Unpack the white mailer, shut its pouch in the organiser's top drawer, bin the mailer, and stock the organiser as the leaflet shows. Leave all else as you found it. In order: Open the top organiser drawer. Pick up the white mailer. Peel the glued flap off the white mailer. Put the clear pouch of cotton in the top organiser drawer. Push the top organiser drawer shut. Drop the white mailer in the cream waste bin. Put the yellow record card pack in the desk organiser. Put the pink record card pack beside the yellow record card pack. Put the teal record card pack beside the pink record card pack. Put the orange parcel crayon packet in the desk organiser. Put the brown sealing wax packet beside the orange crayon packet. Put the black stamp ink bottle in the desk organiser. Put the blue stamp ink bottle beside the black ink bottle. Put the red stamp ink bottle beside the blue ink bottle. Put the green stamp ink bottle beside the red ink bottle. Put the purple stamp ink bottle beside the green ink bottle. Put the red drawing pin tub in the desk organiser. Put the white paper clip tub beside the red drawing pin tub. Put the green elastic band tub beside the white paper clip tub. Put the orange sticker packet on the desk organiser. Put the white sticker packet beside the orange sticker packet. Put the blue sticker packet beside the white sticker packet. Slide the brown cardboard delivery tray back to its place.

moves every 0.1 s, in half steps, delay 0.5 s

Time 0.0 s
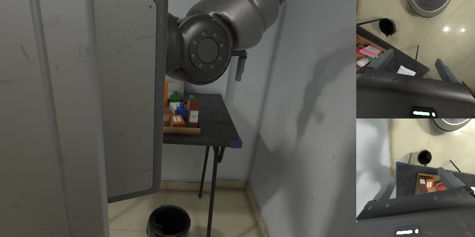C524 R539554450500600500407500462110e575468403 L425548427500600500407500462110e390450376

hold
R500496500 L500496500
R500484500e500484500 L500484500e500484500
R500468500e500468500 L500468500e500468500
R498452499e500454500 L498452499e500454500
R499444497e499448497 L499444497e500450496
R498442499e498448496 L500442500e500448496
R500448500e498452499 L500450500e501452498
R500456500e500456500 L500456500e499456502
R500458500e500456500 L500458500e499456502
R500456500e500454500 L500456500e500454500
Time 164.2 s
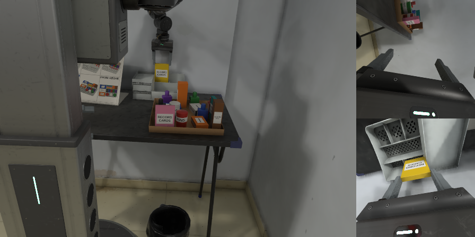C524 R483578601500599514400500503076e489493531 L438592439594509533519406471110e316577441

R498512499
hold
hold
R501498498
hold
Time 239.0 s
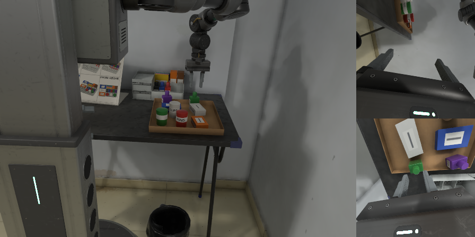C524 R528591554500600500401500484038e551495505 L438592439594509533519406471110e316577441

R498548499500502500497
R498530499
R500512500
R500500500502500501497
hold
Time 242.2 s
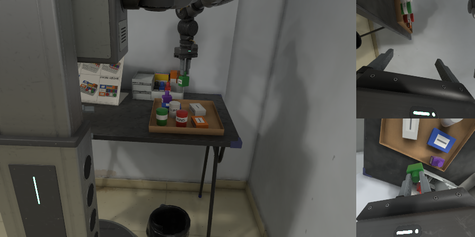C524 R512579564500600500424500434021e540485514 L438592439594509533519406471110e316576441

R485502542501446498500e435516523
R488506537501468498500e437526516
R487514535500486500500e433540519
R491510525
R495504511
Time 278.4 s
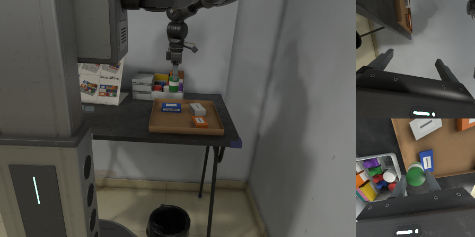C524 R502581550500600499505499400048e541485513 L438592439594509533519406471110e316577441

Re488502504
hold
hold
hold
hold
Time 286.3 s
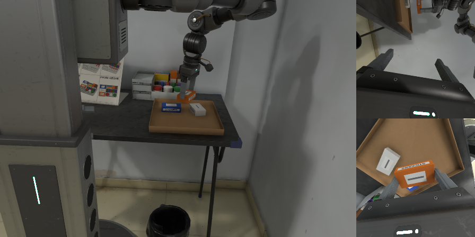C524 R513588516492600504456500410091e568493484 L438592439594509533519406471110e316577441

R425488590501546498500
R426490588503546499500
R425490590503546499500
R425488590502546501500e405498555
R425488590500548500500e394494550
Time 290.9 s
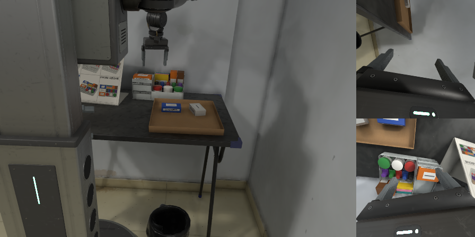C524 R477571566495600508409499459099e521482524 L438592439594509533519406471110e316577441

R599524438503420502503
R596528440501420503500
R587536447501420503500
R573542454502424501500
R557556463502442501500e525532473
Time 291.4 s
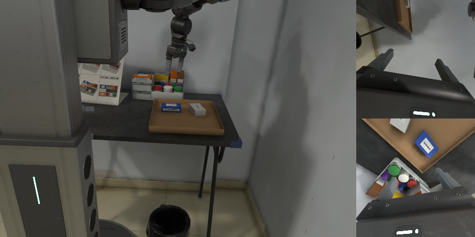C524 R502576551488599503455498411099e545481510 L438592439594509533519406471110e316577441

R548578469502468501500
R538586477
R524582485500498500500
R509556494
hold
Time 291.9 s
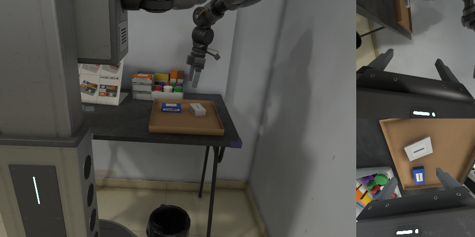C524 R523584538486599497519499402102e559484496 L438592439594509533519406471110e316577441

R499504502
hold
R500500500
R500504500
R500520500
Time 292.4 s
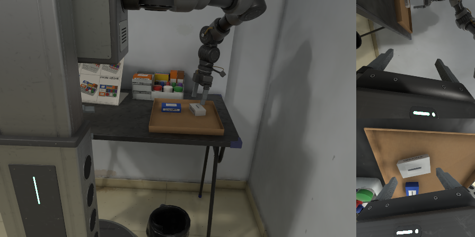C524 R530602534486599495528499404102e561494494 L438592439594509533519406471110e316576441

R500538500
R502548501
R502546501501500498497
R502530501
hold
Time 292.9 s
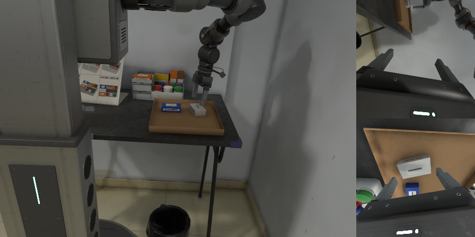C524 R530603534486599496528500404102e561495494 L438592439594509533519406471110e316576441

R498500499500500500497
hold
R500500500500500500497
hold
R500500500500500500497
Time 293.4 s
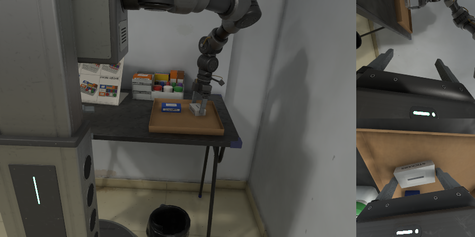C524 R530612534487599496528500404099e559501496 L438592439594509533519406471110e316577441

hold
R500498500500500500497
hold
hold
R500496500500502500500
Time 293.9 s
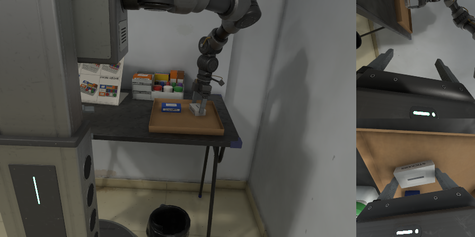C524 R530612534487599496528500404092e559501496 L438592439594509533519406471110e316576441

R497478501500512500500
R495454504500522500500
R486428510500538500500
R475414517500550500500
R453410529500560500500
R435418539500564500500
R418434549500564500500
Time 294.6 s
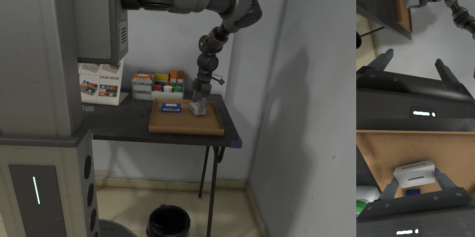C524 R529609534487599497523500403091e559500496 L438592439594509533519406471110e316577441

R409452556500562500500
R403464559500560500500e439486568 Le499500502
R401472557499556502500e433488571
R402474560500556500500e424490570 Le501500498
R403476561500556500500
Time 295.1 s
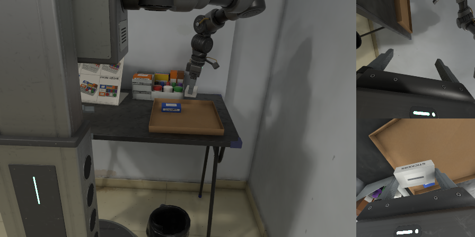C524 R519590541487599504478500402091e561493494 L438592439594509533519406471110e316576441

R407478564500556500500
R410478570500558500500
R413484575500558500500
R416488582500556500500
R423492586500556500500
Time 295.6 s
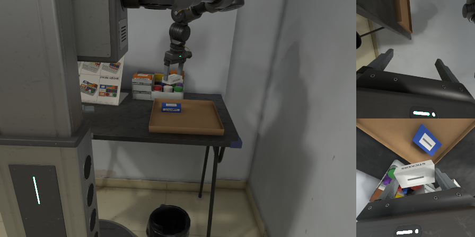C524 R496582555490599509434500425091e546489509 L438592439594509533519406471110e316576441

R428496589502558501500
R442500579503558499500
R455502566503552499500
R466508552501534498500
R473512542
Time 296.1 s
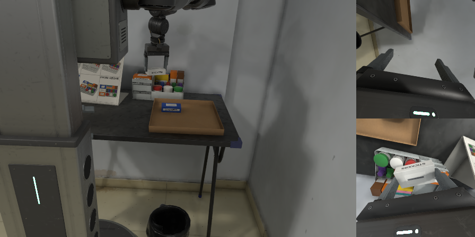C524 R474578573495599512407500464091e523490524 L438592439594509533519406471110e316576441

R484508525
R495502511502500501500
hold
R503500499
hold
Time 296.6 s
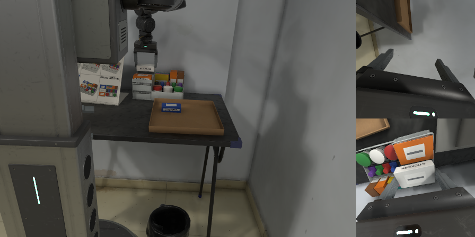C524 R462578590500599513400500503091e495494531 L438592439594509533519406471110e316576441

hold
hold
R498498499
hold
hold
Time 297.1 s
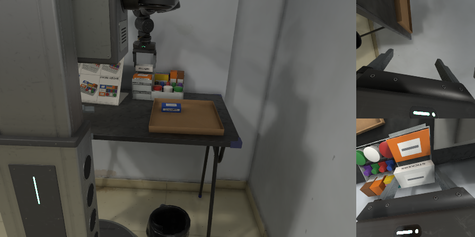C524 R461579592500599514400500503091e488495531 L438592439594509533519406471110e316576441

hold
R499512497501500498500
R499524497
R502532497
R501530498
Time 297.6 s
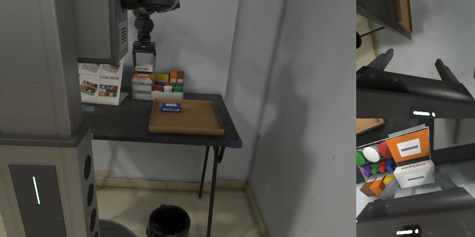C524 R460579592500599514400500503091e488495531 L438592439594509533519406471110e316576441

R499530497e502512497
R499528494e503510499 Le500500500
R500520493
R500510493
hold
R501502498
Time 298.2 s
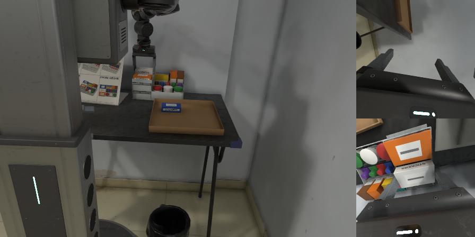C524 R460584591501599514400500503091e488498531 L438592439594509533519406471110e316576441

hold
hold
R500500500501500498508
hold
hold
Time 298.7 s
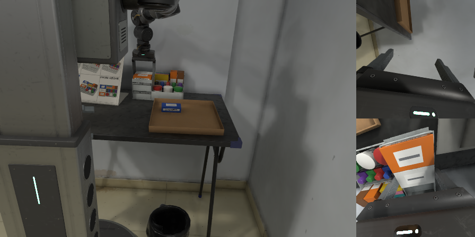C524 R460589590501599514400500503091e489500531 L438592439594509533519406471110e316576441

hold
hold
hold
R501486498
R502460497
R511432486
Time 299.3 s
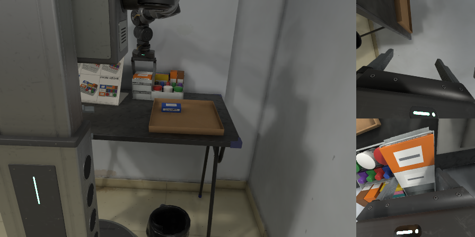C524 R460589590501599515400501503099e489500531 L438592439594509533519406471110e316577441

R522414469502500501500
R539420447e601438487 Le501500498
R554446428504498500500e615452477
R563482410504496500500e627478465
R567508403504494500500e624502459 Le502500501
R568520406504496500500e612514456
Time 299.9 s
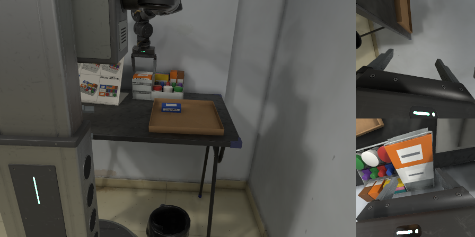C524 R461583589501599515400501503099e492496531 L438592439594509533519406471110e316577441

R568526406504496500500e602518452
R567530403504496500500e596520448
R566532405504496500500e591518444
R564538408504496500503
R559552416504496500500
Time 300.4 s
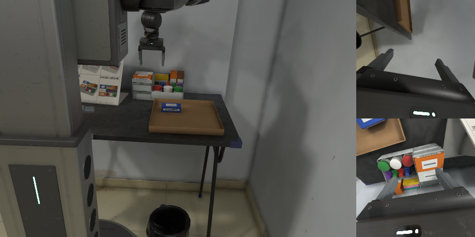C524 R473572572501598519400500501099e520487525 L438592439594509533519406471110e316577441

R551570428503496499500
R540586445
R528590461
R514582478500500500500
R505554492
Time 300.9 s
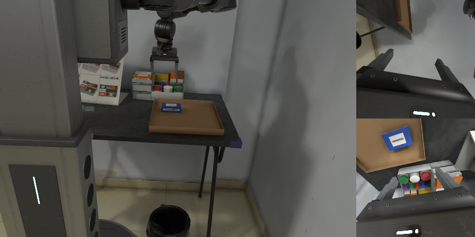C524 R490579549500597524400500497099e543492512 L438592439594509533519406471110e316576441

R501526498
hold
hold
hold
R500500500
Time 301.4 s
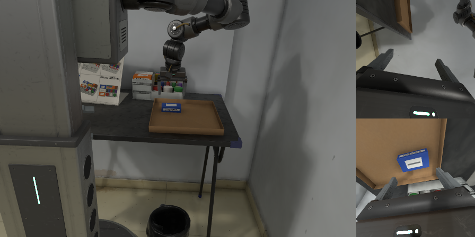C524 R499598536499597525400500496102e552505502 L438592439594509533519406471110e316576441

R500512500
R500530500e497514501
R500544500e494522501
R500550500e493526500
R501540498
R501520498502498501500
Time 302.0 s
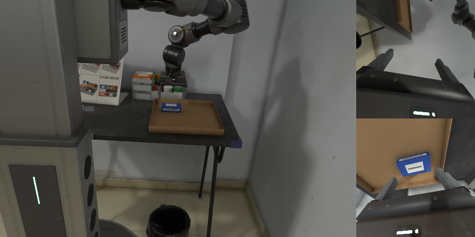C524 R499602536499597526400500496102e552507502 L438592439594509533519406471110e316576441

hold
R500500500
R499500502500500500497
hold
hold
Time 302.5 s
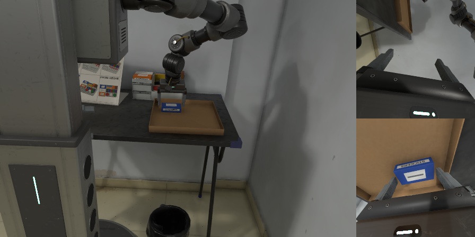C524 R499611536499597525400500496102e551512502 L438592439594509533519406471110e316576441

R500498500500500500497
hold
R498500499500500500497
hold
R500500500500500500497
